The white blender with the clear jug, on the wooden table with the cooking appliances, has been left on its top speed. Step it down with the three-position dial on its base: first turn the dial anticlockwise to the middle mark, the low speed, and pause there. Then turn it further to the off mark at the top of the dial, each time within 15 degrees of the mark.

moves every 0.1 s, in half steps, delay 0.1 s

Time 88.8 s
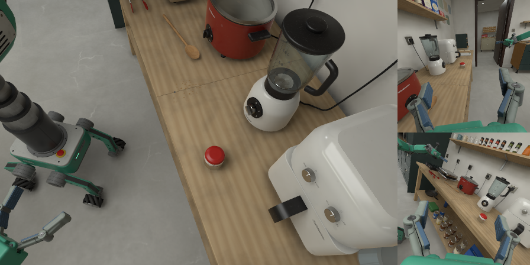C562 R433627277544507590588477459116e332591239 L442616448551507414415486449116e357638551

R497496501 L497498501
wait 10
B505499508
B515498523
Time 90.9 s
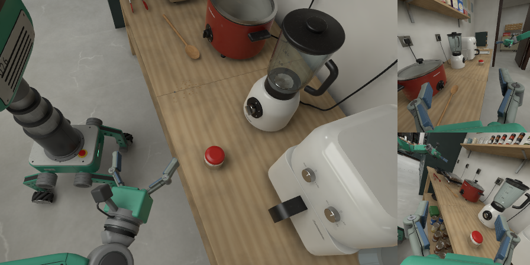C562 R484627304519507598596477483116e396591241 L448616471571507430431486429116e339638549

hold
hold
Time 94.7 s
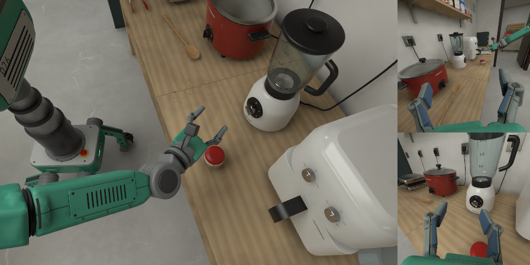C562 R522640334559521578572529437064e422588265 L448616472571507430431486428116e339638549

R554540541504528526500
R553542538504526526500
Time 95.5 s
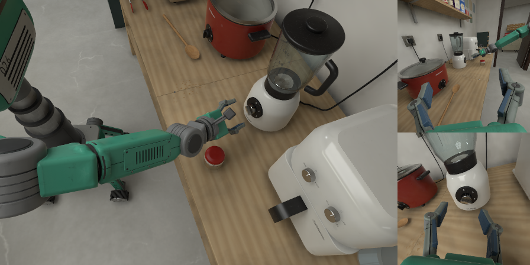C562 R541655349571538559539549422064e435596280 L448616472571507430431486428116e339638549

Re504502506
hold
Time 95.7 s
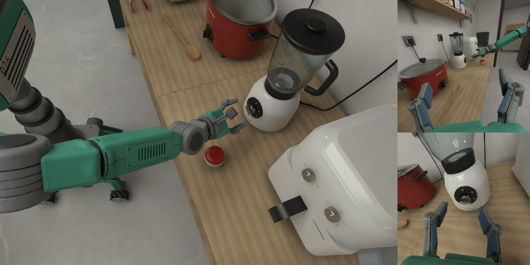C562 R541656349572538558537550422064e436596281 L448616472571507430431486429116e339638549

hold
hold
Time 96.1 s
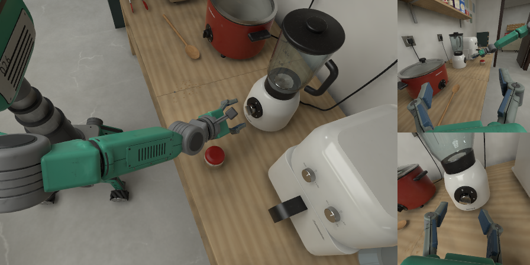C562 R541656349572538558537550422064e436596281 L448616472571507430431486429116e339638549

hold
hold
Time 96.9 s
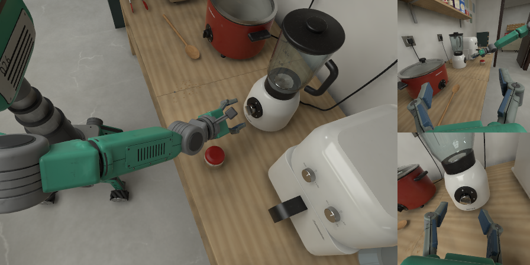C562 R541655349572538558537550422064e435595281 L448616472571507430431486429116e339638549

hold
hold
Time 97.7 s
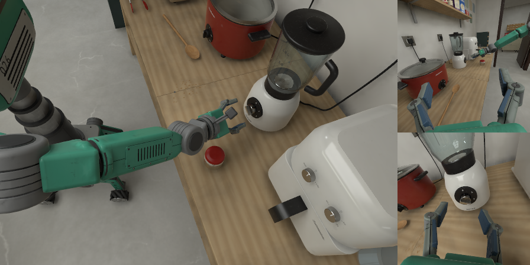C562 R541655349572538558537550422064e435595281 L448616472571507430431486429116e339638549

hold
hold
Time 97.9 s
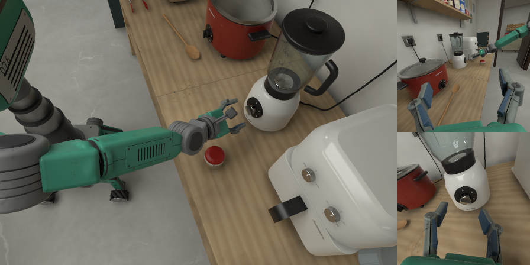C562 R541655349572538558537550422064e435595281 L448616472571507430431486429116e339638549

hold
hold
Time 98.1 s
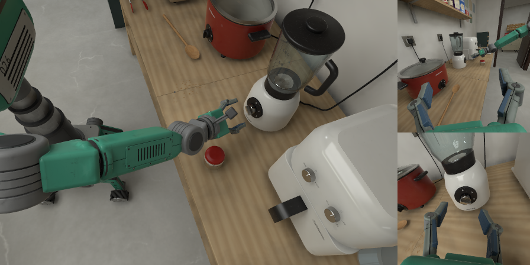C562 R541655349572538558537550422064e435595281 L448616472571507430431486429116e339638549

hold
hold
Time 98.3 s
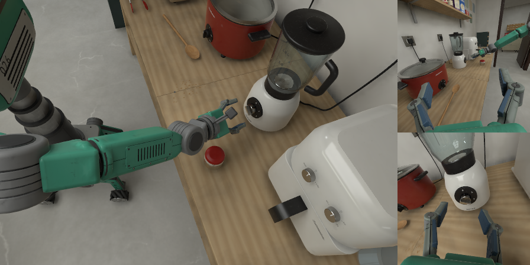C562 R541655349572538558537550422064e435595281 L448616472571507430431486429116e339638549

hold
hold
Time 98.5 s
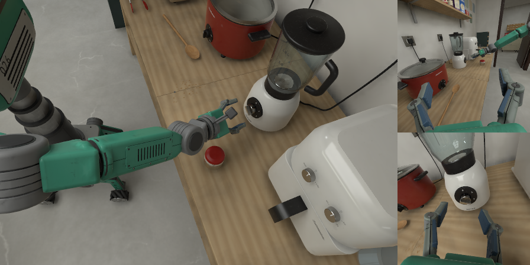C562 R541655349572538558537550422064e435595281 L448616472571507430431486429116e339638549

R507504505
R519512512
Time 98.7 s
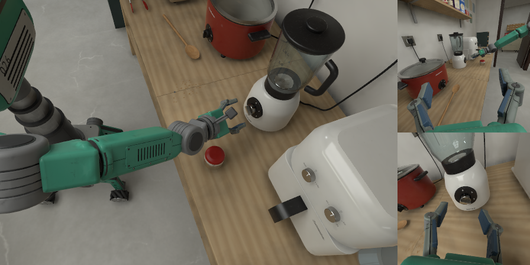C562 R541655349572538558537550422064e436596282 L448616472571507430431486429116e339638549

R528520521501498498500
R535524524
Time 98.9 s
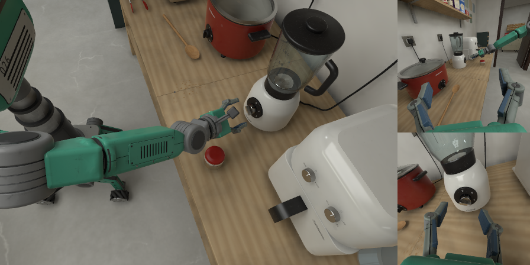C562 R544657351571538559537550422064e438598287 L448616472571507430431486428116e339638549

R535520526
R531516524498498499500
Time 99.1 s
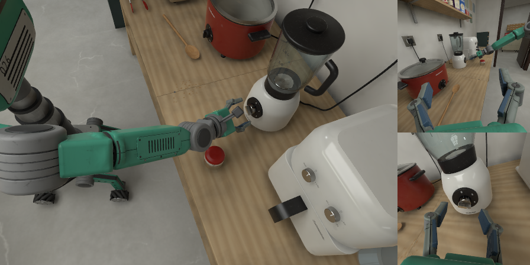C562 R547660353571538559538550422064e440599290 L448616472571507430431486428116e339638549

R524512519
R518506514
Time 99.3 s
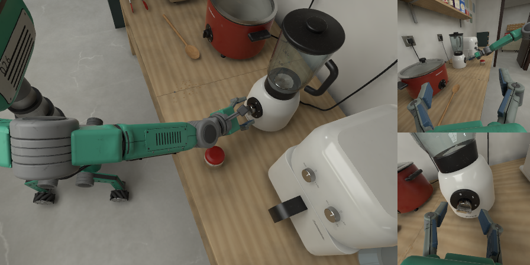C562 R552662357570538560539549422064e443602298 L448616472571507430431486428116e339638549

R508502506
hold
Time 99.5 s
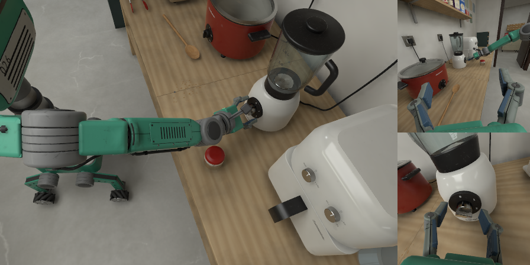C562 R553663358570538560539549422064e444603300 L448616472571507430431486428116e339638549

hold
R496498498501500498460
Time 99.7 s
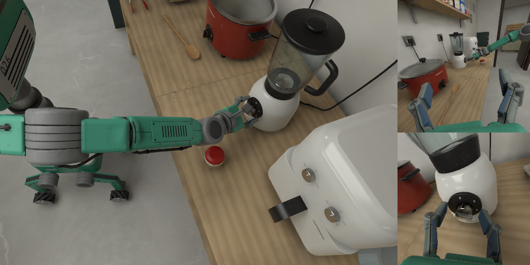C562 R554663358571538560539549422064e444603300 L448616472571507430431486429116e339638549

R496498498500500500460
R496498498500500500460
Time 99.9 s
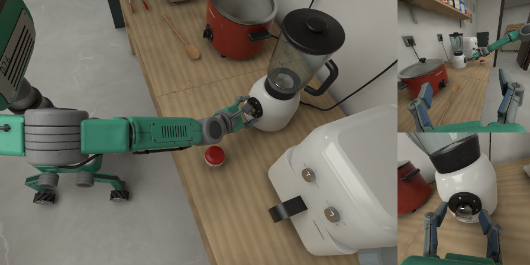C562 R554663358571538560539549422064e444604300 L448616472571507430431486429116e339638549

hold
hold
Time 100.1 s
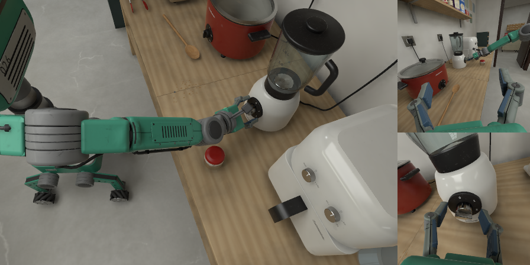C562 R554663358571538560539549422064e444604300 L448616472571507430431486429116e339638549

hold
hold
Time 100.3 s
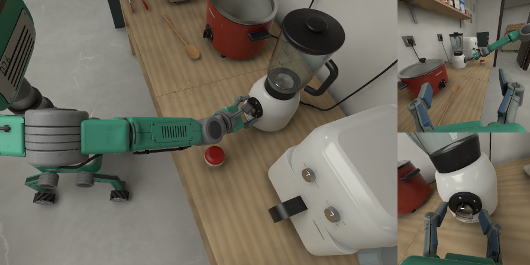C562 R554663358571538560539549422058e444604300 L448616472571507430431486429116e339638549

R497496497500500500469
R496496498
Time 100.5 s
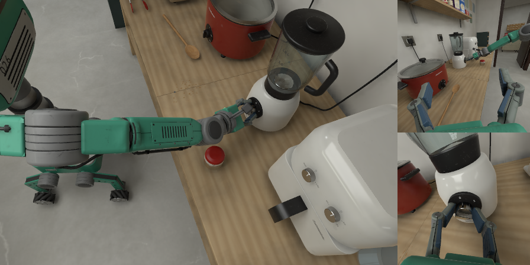C562 R554663358571538560539549422032e444604300 L448616472571507430431486429116e339638549

hold
hold
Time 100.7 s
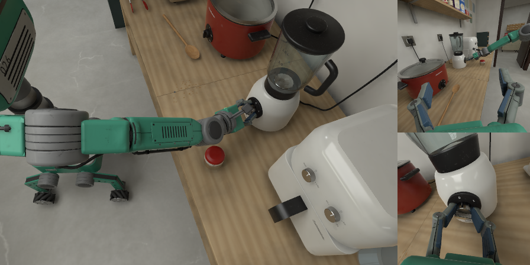C562 R554663358571538560539549422033e444604300 L448616472571507430431486429116e339638549

hold
hold
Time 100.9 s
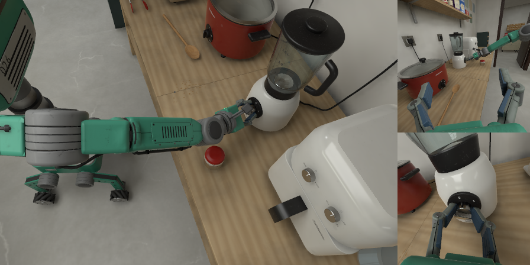C562 R554663358571538560539549422033e444604300 L448616472571507430431486429116e339638549

hold
hold
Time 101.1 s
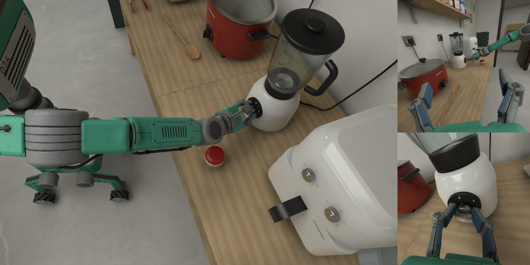C562 R554663358571538560539549422033e444604300 L448616472571507430431486429116e339638549

hold
hold
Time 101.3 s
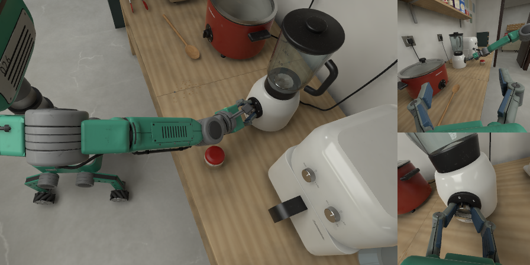C562 R554663358571538560539549422033e444604300 L448616472571507430431486429116e339638549

hold
hold
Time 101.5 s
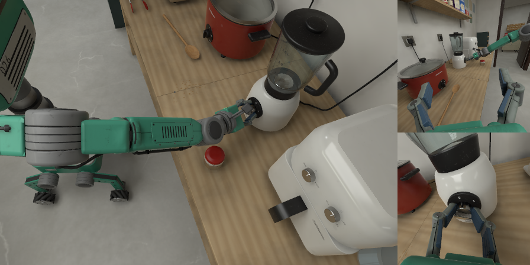C562 R554663358571538560539549422033e444604300 L448616472571507430431486429116e339638549

hold
hold
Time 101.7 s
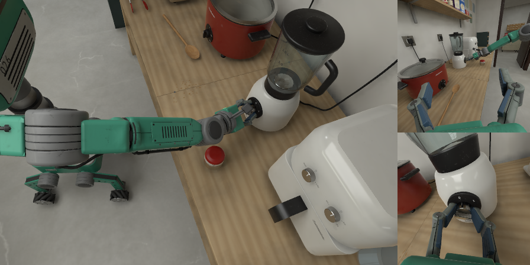C562 R554663358571538560539549422033e444604300 L448616472571507430431486429116e339638549

hold
hold
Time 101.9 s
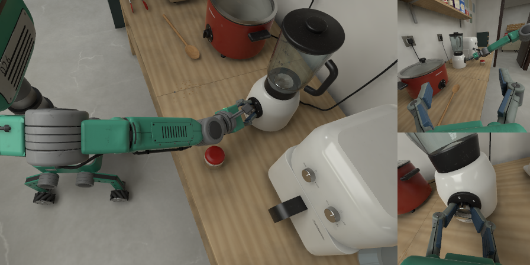C562 R554663358571538560539549422033e444603300 L448616472571507430431486429116e339638549

hold
R496496498493500495500
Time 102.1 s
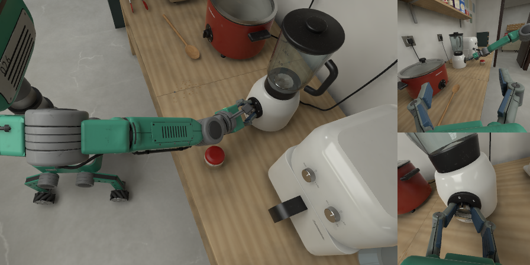C562 R554663358571538560539549422033e444603300 L448616472571507430431486429116e339638549

R496496498484498491500
R496496500476498485500
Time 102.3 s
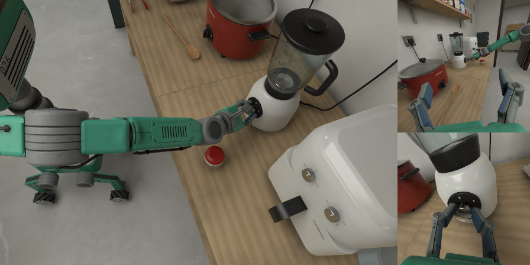C562 R554663358571539558540546421033e444603300 L448616472571507430431486429116e339638549

R496496500470498483500
R496496500474498485500
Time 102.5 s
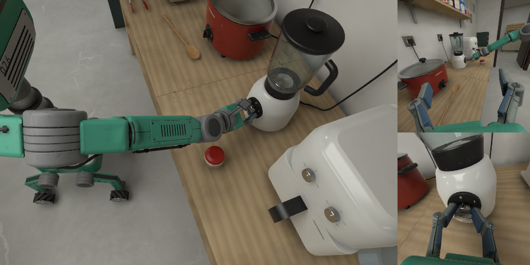C562 R554663358573540555543535417033e444604298 L448616472571507430431486429116e339638549

R495498502481498490500e503536468
R495498502482498490500e501556457
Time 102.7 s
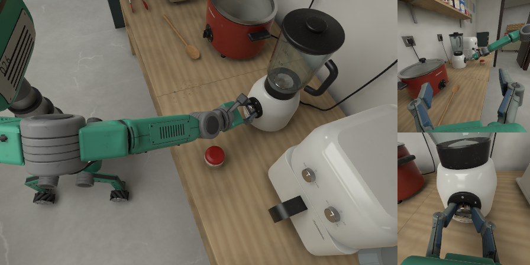C562 R554663358575542551545524414033e444607294 L447616472571507430431486429116e339638549

R496498500481498488500
R496498500476498485500
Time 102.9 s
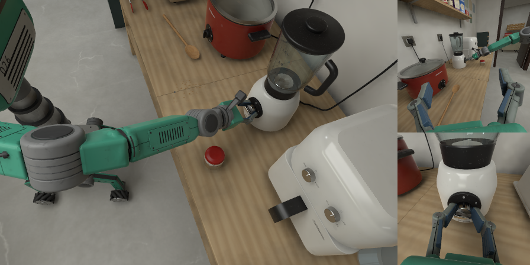C562 R554663358576543549546517413032e444614289 L448616472571507430431486429116e339638549

R496496500470496483500
R496496500468496482500
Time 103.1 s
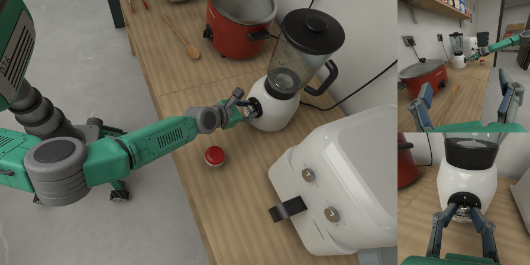C562 R554663359578543545547505412032e444616288 L448616472571507430431486429116e339638549

R496496500468496482500
R496496500468496482500
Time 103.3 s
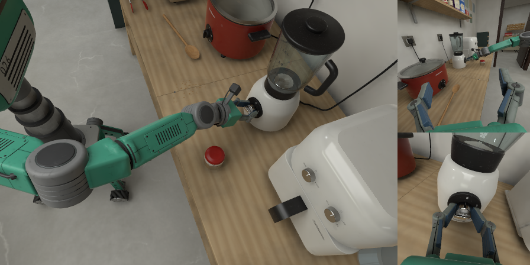C562 R554663359580543541548494412032e444617287 L448616472571507430431486429116e339638549

R496496500467496481500
R496498500467496481500
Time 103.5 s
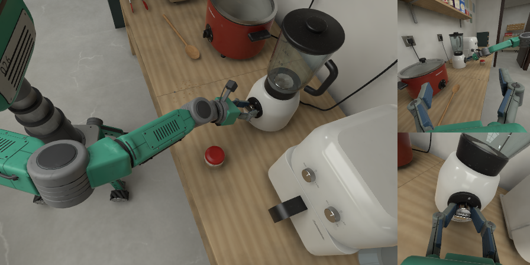C562 R553663359583542536548477415032e444618288 L448616472571507430431486429116e339638549

R496498500468498482500
R496498498474498485500
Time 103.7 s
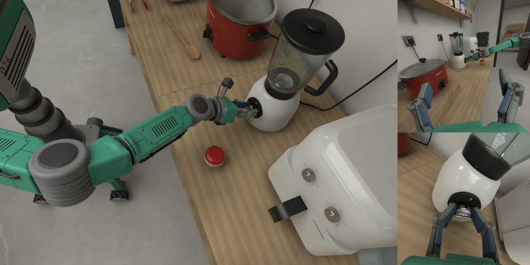C562 R553663359586540531546463419032e444618289 L448616472571507430431486429116e339638549

R496496498482498490500
R496496498492498494500
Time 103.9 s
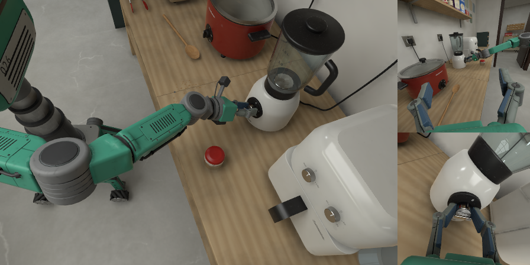C562 R553663359588538528545454424032e444618289 L448616472571507430431486429116e339638549

hold
R496496498500500500500
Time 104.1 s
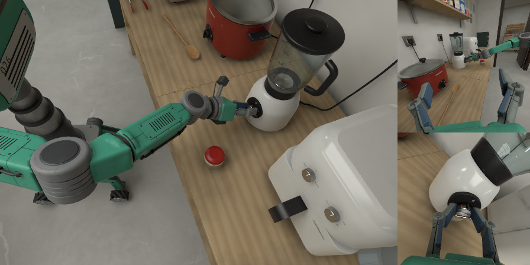C562 R553663359588538528544451425032e444618289 L448616472571507430431486429116e339638549

hold
hold
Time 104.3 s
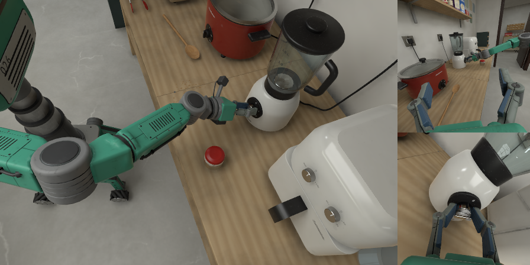C562 R553663359588538528544451425032e444618289 L448616472571507430431486429116e339638549

hold
hold
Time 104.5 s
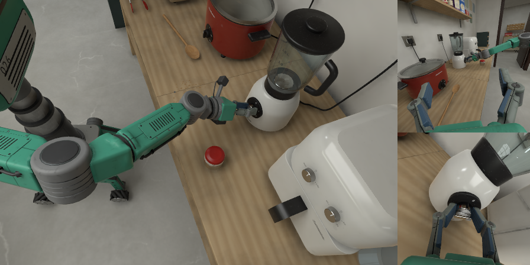C562 R553663359588538528544451425032e444618289 L448616472571507430431486429116e339638549

hold
hold
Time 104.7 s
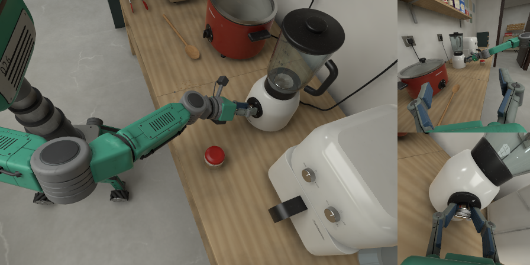C562 R553663359588538528544451425032e444618289 L448616472571507430431486429116e339638549

hold
hold
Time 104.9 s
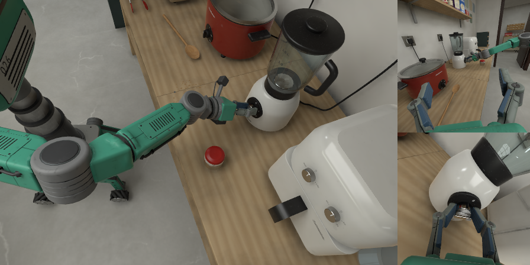C562 R553663359588538528544451425032e444618289 L448616472571507430431486429116e339638549

hold
hold
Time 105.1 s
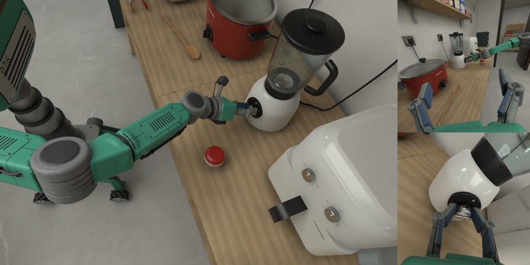C562 R553663359588538528544451425032e444618289 L448616472571507430431486429116e339638549

hold
hold
